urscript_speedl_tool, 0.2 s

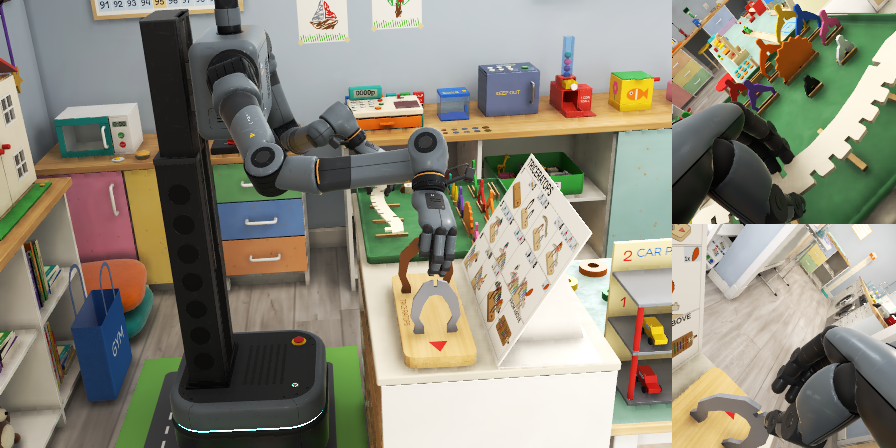R 150 642 1251, -16 98 -11, 13 -9 -99, 18, tips 17 30 123, 25 64 125, 6 64 125, -13 41 66. L 74 739 1900, 0 100 -1, -98 0 19, 29, tips 17 -23 123, 26 -69 125, 6 -69 124, -14 -43 56. Base. Camera 814, -2 40 92, 100 6 0

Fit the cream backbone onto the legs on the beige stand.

speedl(in_tool([0.009, -0.055, -0.141, -0.12, 0.05, -0.15]), a=5) # right
rq_move(174) # right
set_thumb([0.000, -0.028, 0.000]) # right
set_index([0.004, 0.030, 0.000]) # right
set_middle([0.000, 0.034, 0.000]) # right
set_ring([0.000, 0.000, 0.000]) # right
speedl(in_tool([-0.052, -0.095, -0.095, -0.20, 0.41, 0.12]), a=5) # left
rq_move(216) # left
set_thumb([0.000, 0.000, 0.000]) # left
set_index([0.000, 0.000, 0.000]) # left
set_middle([0.000, 0.000, 0.000]) # left
set_ring([0.000, 0.000, 0.000]) # left
set_base([0.000, 0.000, 0.00])
